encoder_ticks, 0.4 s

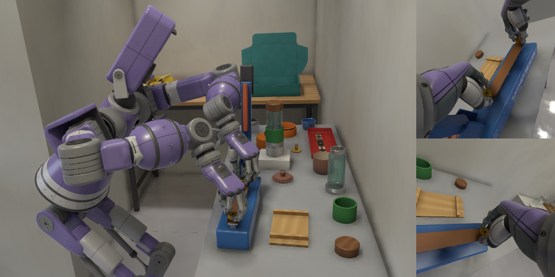R joints 147 60 -107 117 64 -85 88, 546 -264 100, 1 0 -100, 87 -49 1, 19, tips 14 30 124, 23 63 126, 6 64 125, -10 41 57. L joints 139 21 -96 107 68 -68 67, 524 -65 99, 0 0 -100, -90 44 0, 19, tips 16 -29 124, 24 -63 126, 6 -63 125, -10 -42 57. Torso joints 296. Base. Camera 828 -1175 682, -32 87 -37, 95 32 -6
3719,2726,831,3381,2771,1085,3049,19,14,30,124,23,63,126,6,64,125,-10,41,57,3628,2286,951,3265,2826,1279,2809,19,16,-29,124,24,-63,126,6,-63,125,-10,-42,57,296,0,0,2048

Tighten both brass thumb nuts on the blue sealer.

3717,2721,834,3376,2776,1079,3056,4,17,40,122,22,57,124,6,59,123,-10,44,55,3626,2289,952,3266,2827,1282,2804,4,15,-39,121,23,-58,124,6,-58,123,-10,-42,57,296,0,0,2048
